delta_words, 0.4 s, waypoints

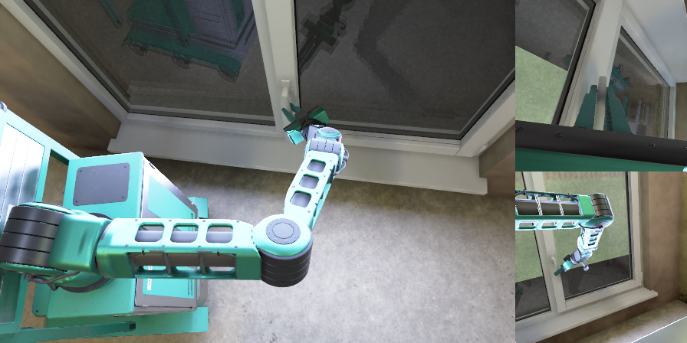R -41 1054 621, -39 56 74, -85 10 -52, 16. Camera 1592, -13 93 36, 99 14 0

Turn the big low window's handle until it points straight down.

R left 18 away 6 tipaway 2 tipleft 13 close 16
